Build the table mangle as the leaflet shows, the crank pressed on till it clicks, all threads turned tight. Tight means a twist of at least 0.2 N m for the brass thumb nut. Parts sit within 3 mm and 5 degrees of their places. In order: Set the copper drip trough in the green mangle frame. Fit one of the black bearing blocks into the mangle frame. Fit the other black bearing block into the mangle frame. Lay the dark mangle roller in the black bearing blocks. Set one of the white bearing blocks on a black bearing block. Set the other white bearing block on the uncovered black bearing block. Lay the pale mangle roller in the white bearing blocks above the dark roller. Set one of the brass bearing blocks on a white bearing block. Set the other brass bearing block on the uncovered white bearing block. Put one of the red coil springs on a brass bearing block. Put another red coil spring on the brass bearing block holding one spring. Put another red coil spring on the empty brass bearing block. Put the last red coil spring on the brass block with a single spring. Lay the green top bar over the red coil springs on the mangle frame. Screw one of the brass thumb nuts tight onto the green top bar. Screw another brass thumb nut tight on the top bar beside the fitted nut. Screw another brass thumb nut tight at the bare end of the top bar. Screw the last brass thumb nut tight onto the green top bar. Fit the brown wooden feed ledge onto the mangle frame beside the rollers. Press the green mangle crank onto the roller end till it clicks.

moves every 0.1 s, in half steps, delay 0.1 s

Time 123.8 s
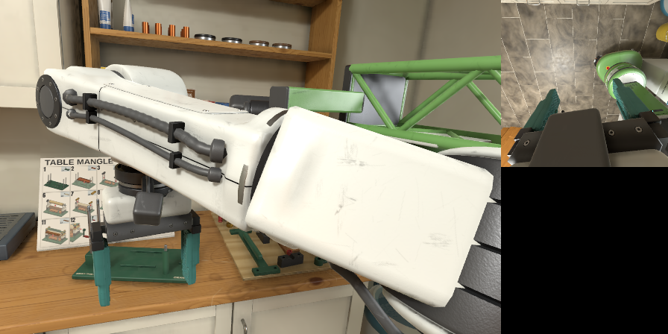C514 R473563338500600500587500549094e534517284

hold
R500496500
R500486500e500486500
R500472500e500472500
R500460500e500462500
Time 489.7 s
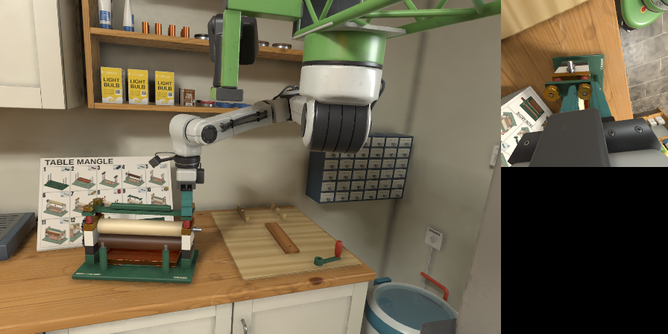C514 R462584455501600500495500400026e537507491

R500498500500612500500
R500498500502612499500
R500498500502614499500e502514501
R500498500502614499500
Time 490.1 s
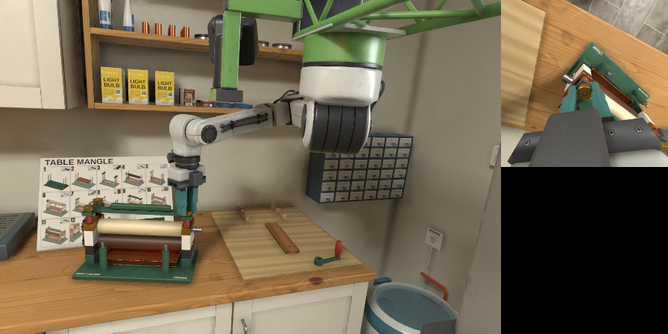C514 R462584454501600499423500436026e538511491

R500498500502612499500
R500498500502612499500e500512500
R500498500502612499500
R500498500500612500500
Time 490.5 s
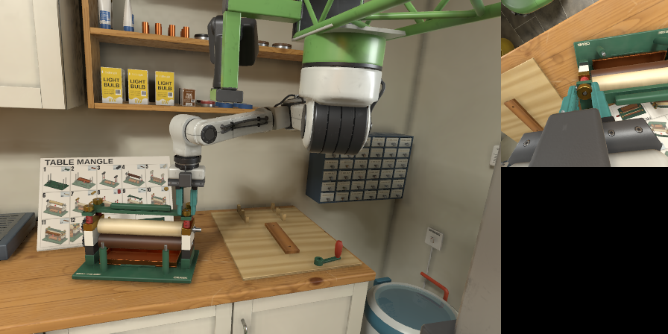C514 R462584454501600500401501513026e538514491

R500498500500614500500e502512499
R500498500500614500500
R500498500502612499500
R500498500502612499500
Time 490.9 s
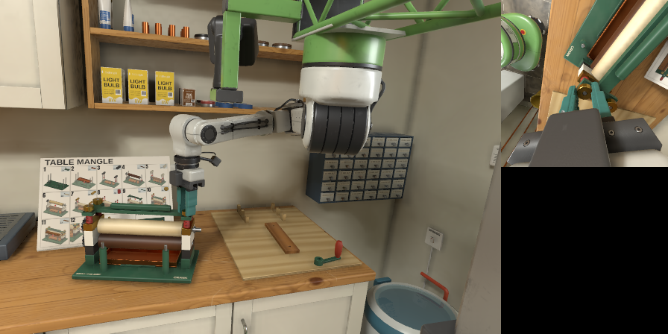C514 R462584455500600500443500582026e539518491

R502498499500612500500e501516498
R502498499500612500500
R502498499500612500500
R502498499502614499500e504518499
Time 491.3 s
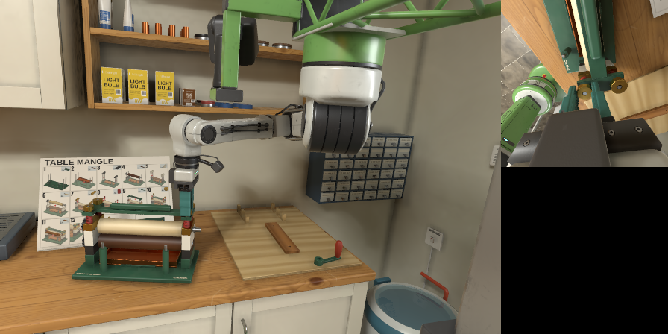C514 R461584455500600500521500598026e540523491

R502498499502614499500
R502498499500606500500
R500498500500568500500
hold
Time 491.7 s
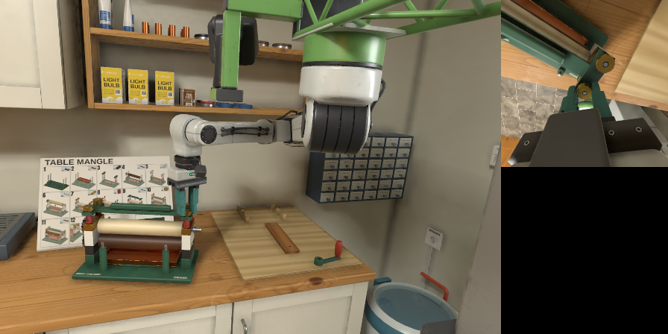C514 R462584454500600500579500562026e540527490

hold
hold
R500498500500542500500e500500500
R500498500500584500500
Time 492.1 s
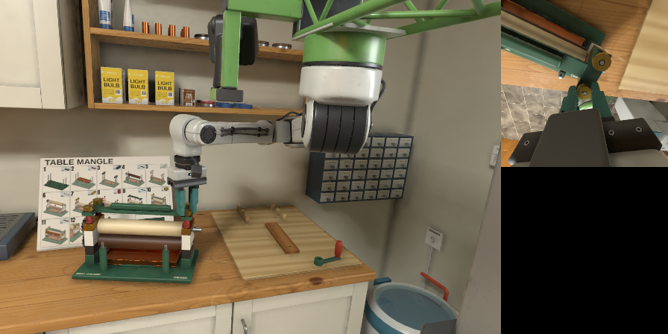C514 R462584455500600500586500551026e540527490

R502498499500600500500
R502500499500602500500e501518496
R500500500500604500500
R500500500502598499500
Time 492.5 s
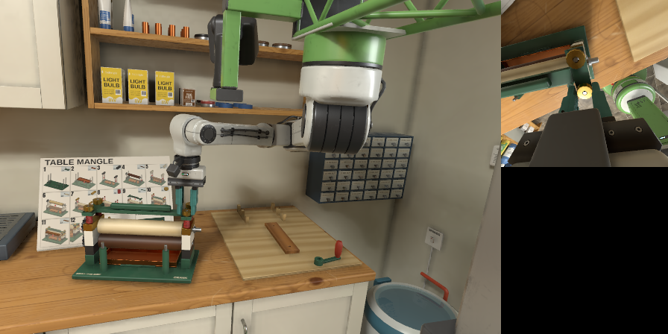C514 R462584455500600500598500480027e540531489

R500500500502562499500
R499500498500524500500
hold
hold
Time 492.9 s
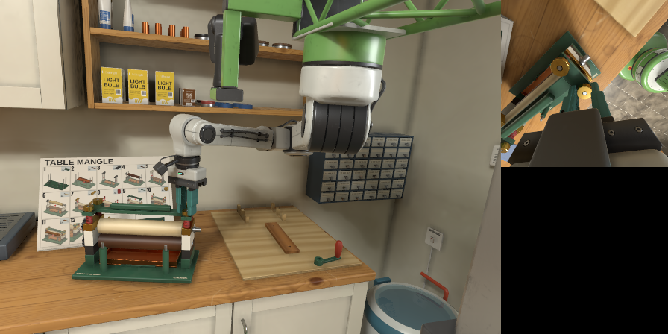C514 R462584455500600500589500454024e540533489

hold
R500500500500500500504
R500500500500500500510
hold
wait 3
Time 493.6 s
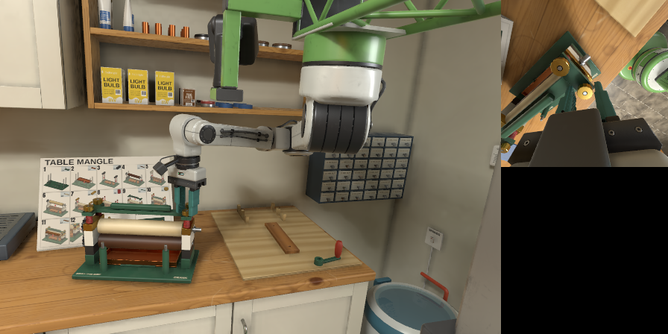C514 R462584455500600500589500454034e540533489

hold
hold
hold
R502500499
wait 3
R499500498500500500497
hold
R500498500500486500500
R500498500500458500500e501486504
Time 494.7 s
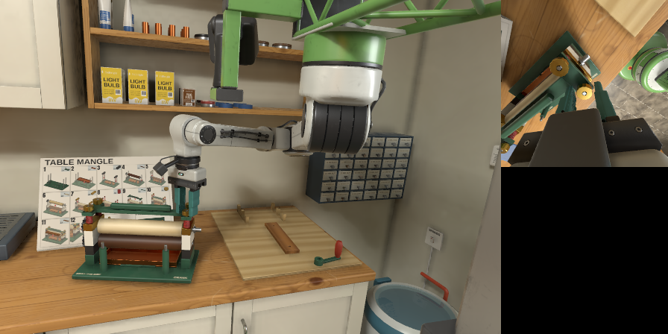C514 R462584454500600500589500455034e540533489

R500500500500432500500
R500500500500412500500
R500498500498400501500e499476504
R500498500500396500500
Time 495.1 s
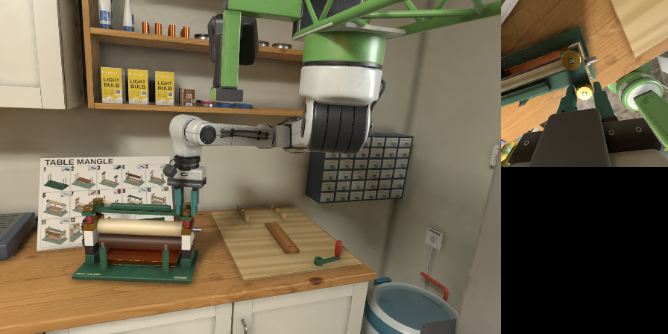C514 R462584455500600500600500507031e540529490

R500500500500398500500
R502500499500398500500e501480504
R500498500500396500486
R499498498500396500500
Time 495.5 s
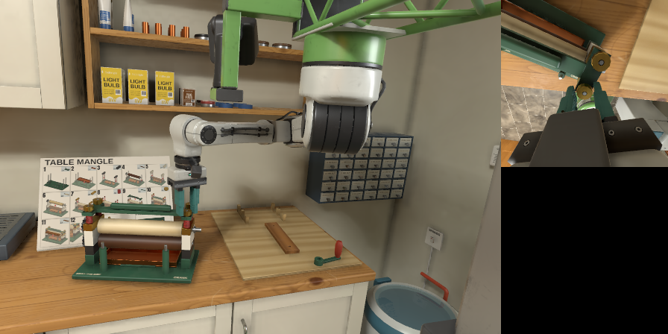C514 R462584455500600500568500573031e540525490

R499500498499420498500e497482503
R500500500499460498500
hold
hold
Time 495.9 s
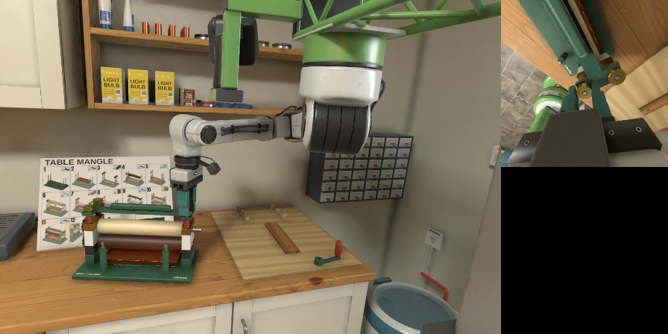C514 R462584455501600500528500596026e539522491

hold
hold
R500500500501524502500
R500500500501544502500
R502500499500534500500
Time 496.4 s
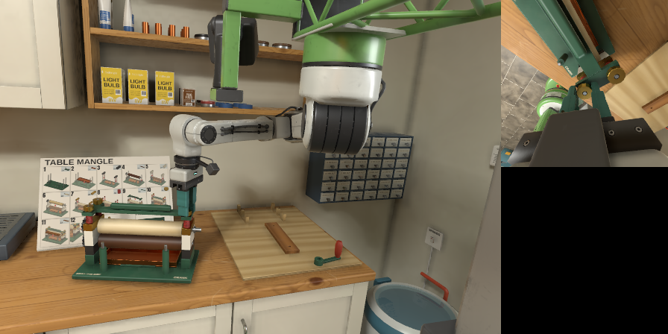C514 R462584455500600500543500590025e540524490

hold
hold
R500500500500502500504
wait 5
R500500500500544500500e498504499
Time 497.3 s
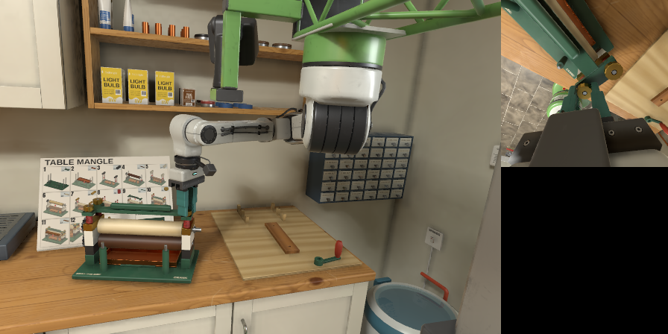C514 R462584455500600500547500588024e540524490

R500500500500586500500
R500500500500602500500
R500498500500602500490e503520497
R500498500500604500500
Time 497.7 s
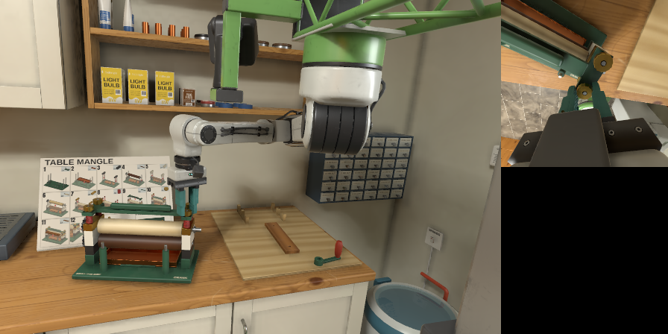C514 R462584455500600500588500548026e540528490

R502500499502596499500
R502500499502562499500e499510498
hold
R500500500500506500500
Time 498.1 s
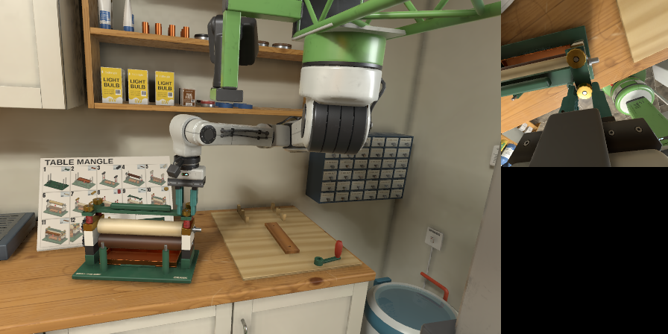C514 R462584454500600500600500496026e540530489

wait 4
R502500501500500500510
R502500501500500500508
hold
hold
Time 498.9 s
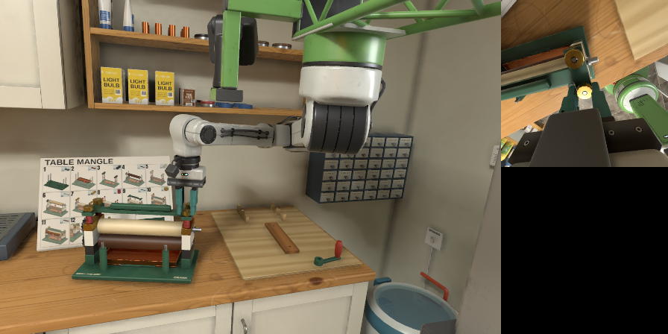C514 R462584454500600500600500495029e540530489

R500500500
hold
hold
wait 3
R500488500
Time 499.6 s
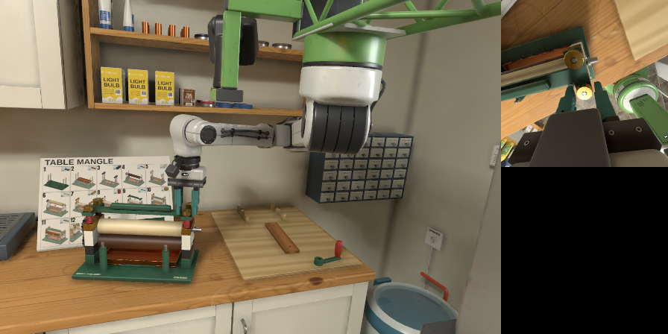C514 R462584455500600500600500495034e540530489

R502476501
R510464505
R521462513500498500532
R538472528500496500500
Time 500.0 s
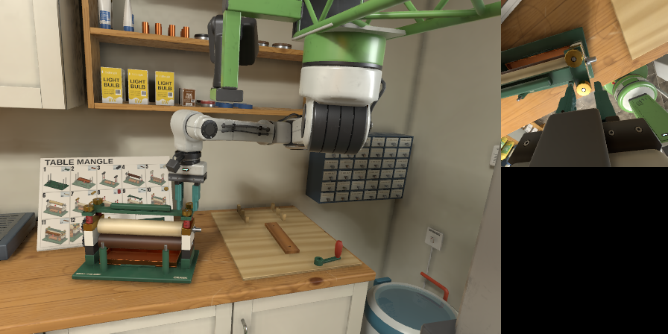C514 R463579455500600500600500495034e543527490

R556488539500494500500
R572508551499492498500e591500491
R580526557499490498500e602504484
R583536560500488500500e605512474
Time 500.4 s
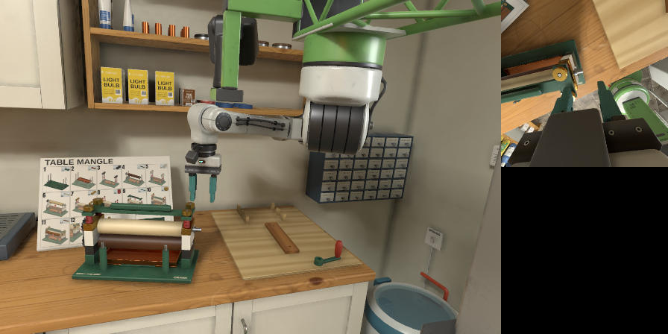C514 R476578465501600500600499500053e561526488

R585540560500490500500e601516467
R583544560500490500500e595516463
R583546558500490500500e590510460
R583546558500490500500
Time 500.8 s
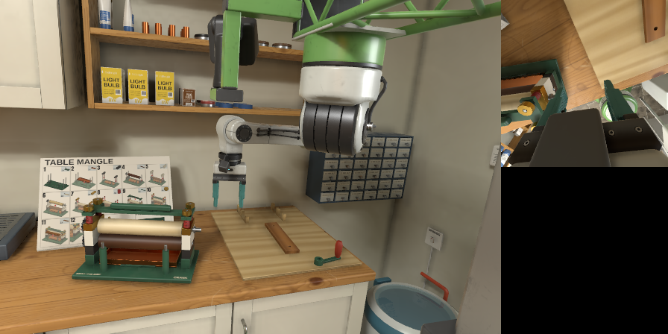C514 R493587478500600500600500508066e582529480

R581544559500490500500
R581544559502490499500
R583544558502490499500
R583546558500490500500e551500461
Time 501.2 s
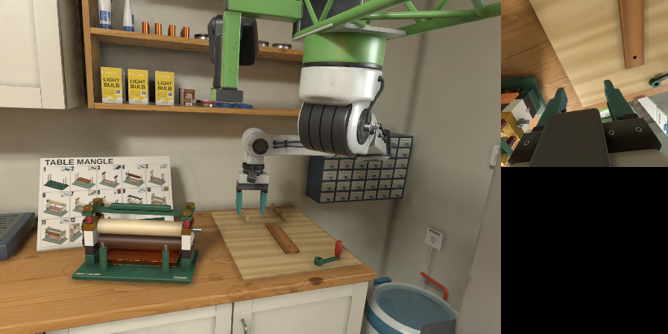C514 R511597490500600500599500516066e596532471

R580546557500490500500
R578544558502492499500
R575542554500492500500
R567536547500492500500
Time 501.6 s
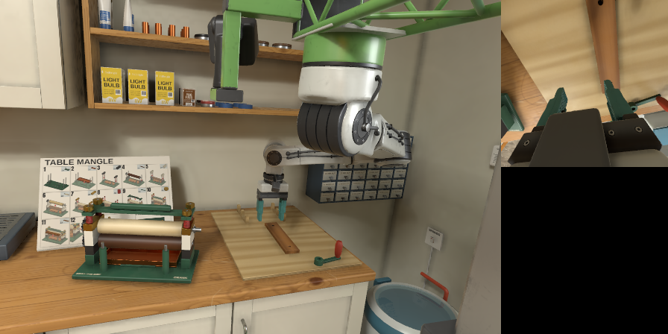C514 R528607503500600500597500522066e604533464

R551528537502494499500e513498488
R529514520
R511504507
hold
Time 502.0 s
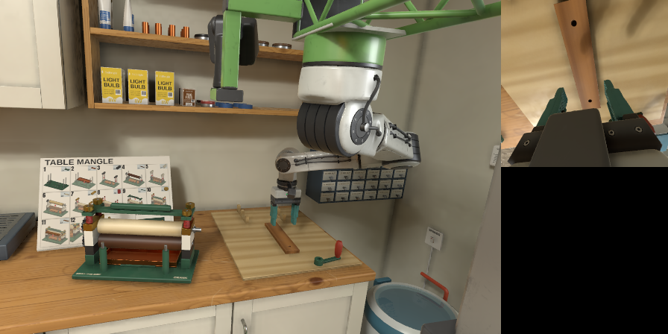C514 R537612509500600500597500526066e606532462

hold
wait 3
R498498501
hold
hold
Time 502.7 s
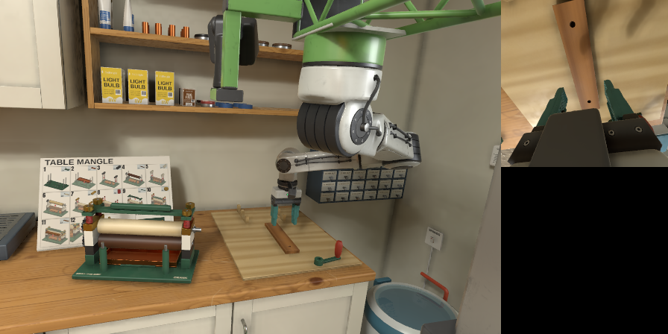C514 R537612509500600500597500526066e606532462

hold
R500506500500498500500
R500516500
R500530500
R500540500
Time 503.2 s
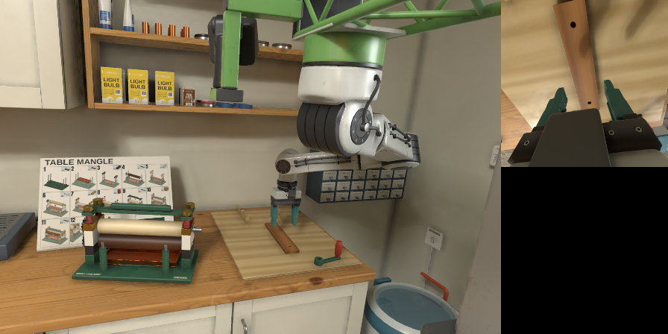C514 R537614509500600500596500527066e605535462

R500548500
R500548500
R500542500
R499530498
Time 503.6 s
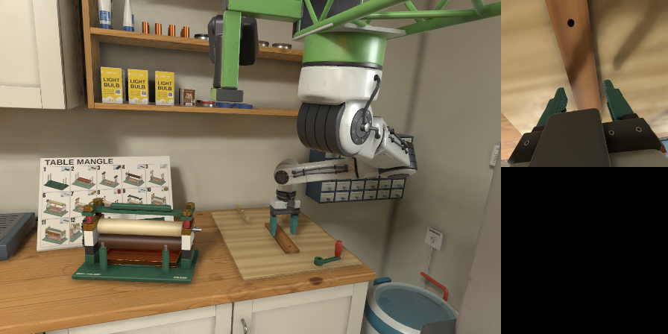C514 R537624509500600500596500527066e603541461

R499516498
hold
hold
R500498500498498501473
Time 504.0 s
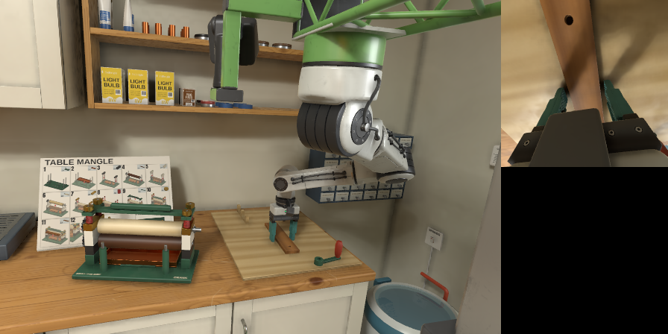C514 R537627509500600500596500527066e603542461

hold
R500498500500500500500
hold
hold
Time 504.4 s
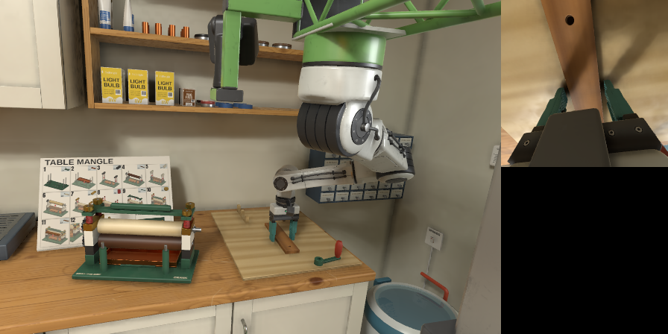C514 R537627509500600500596500527065e603542461

R500500500
hold
hold
hold
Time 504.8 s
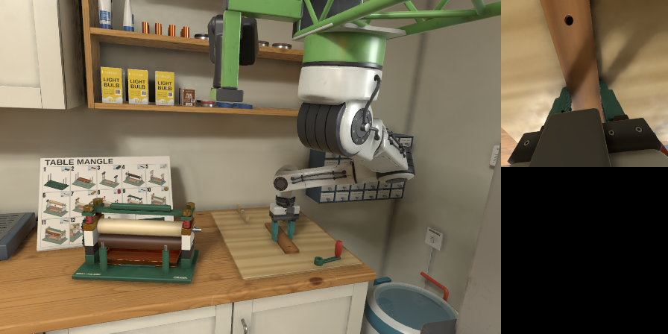C514 R537627509500600500596500527049e603542461

hold
R500490500e501488504
R499476498
R490456495500496500500
R479442487500492500500
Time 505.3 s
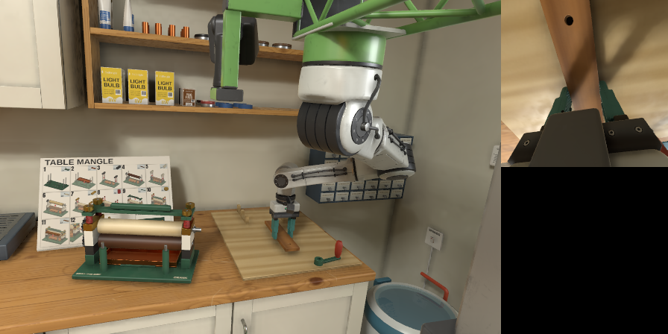C514 R536622509500600500596500528049e604539462

R461432476500486500500
R446432466500480500500e487466525
R431434458500476500500e475462535
R425440452500472500500
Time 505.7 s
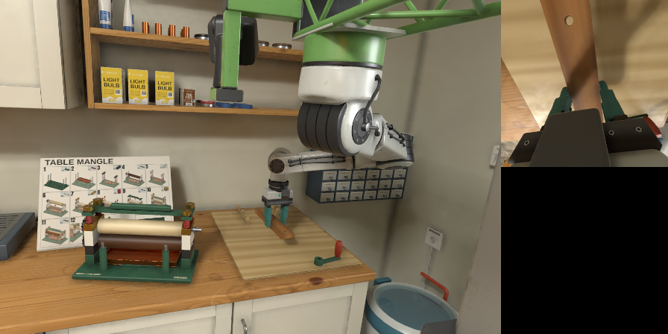C514 R525608502500600500591500541049e601531467

R420440449500472500500
R420442449498472501500
R420442451498470501500
R420442451500470500500e440470543
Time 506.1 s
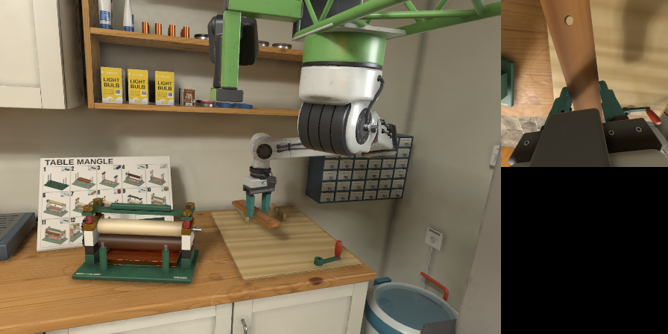C514 R510597493500600500582500557049e595528473

R420440451500472500500e432466544
R420442449500472500500e431466542
R420446449500470500500e422472539
R418448450498470501500e419470535
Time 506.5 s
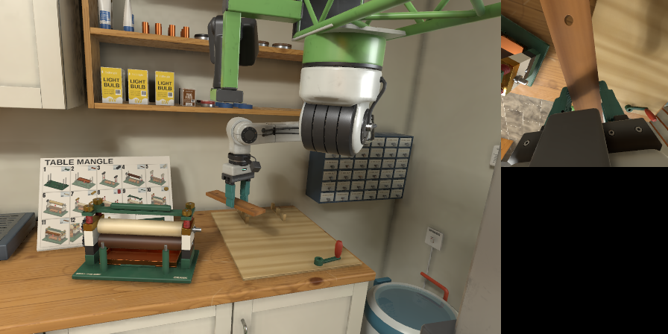C514 R491584481501600500566499575049e577519484

R415454449498470501500
R412464445500470500500
R410468444501468502500
R410472444501466502500
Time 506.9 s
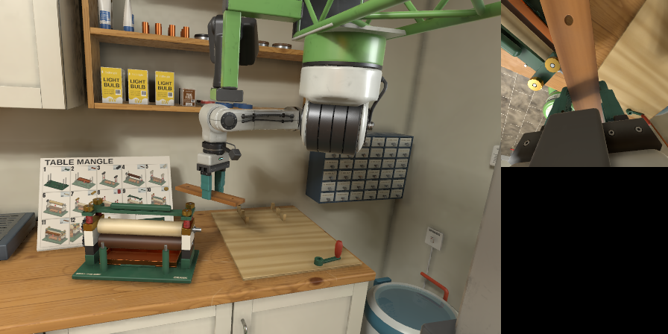C514 R472575469500600500547500588049e556515490

R410474444500466500500e392480510
R410476444500468500500e390482502
R409474442498468501500e392484495
R410476444499468502500e392486487
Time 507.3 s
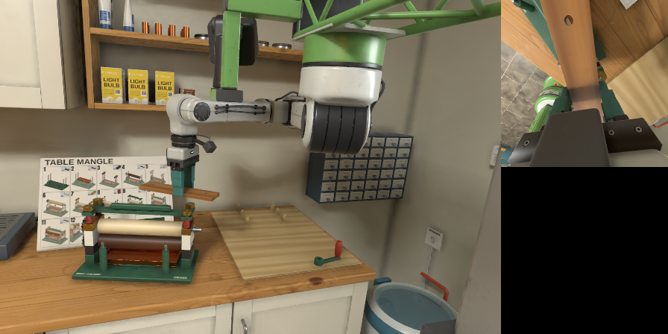C514 R453570457501600500524500597049e532511491

R412480445501468502500
R417486448501470502500
R433508458500476500500
R451536469500482500500
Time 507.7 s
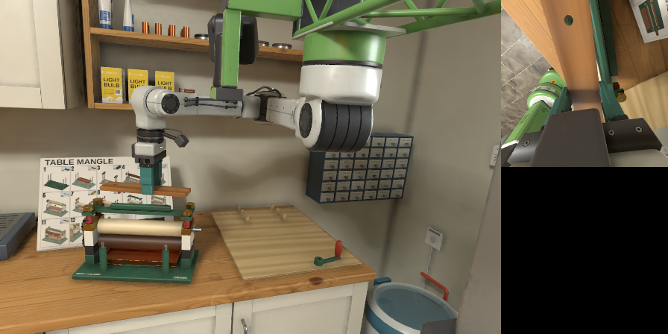C514 R437567448500600500504500600049e516510488

R472568483501488502500e469534488
R487590491
R498600499
R500598500
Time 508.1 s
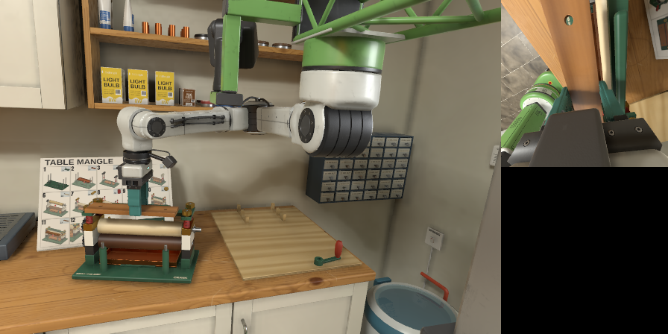C514 R432586444500600500497500600049e508521484

R502588499e500546492
R502568499500500500500
R502538499
hold
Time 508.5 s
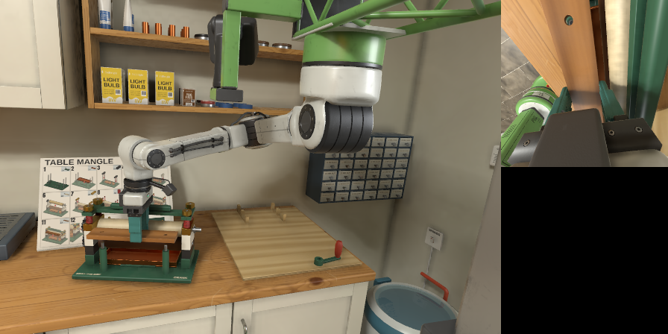C514 R432601444500600500497500600049e508529483

R500498500
hold
hold
R500504500
